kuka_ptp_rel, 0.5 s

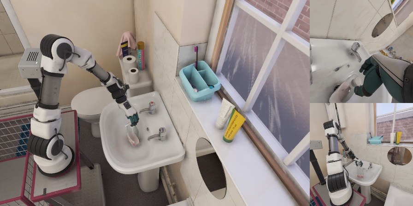R joints -54 29 -21 125 -43 43 132, 689 63 877, -2 -4 -100, 49 -87 2, 45, tips 15 17 124, 21 77 125, 4 77 125, -12 78 122. Camera 579 -745 1858, 21 66 -72, 96 -28 1

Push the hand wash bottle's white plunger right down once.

PTP_REL {A1 -0.11, A2 1.75, A3 -2.66, A4 -1.83, A5 3.94, A6 6.44, A7 5.84}
GRIP(45.7)
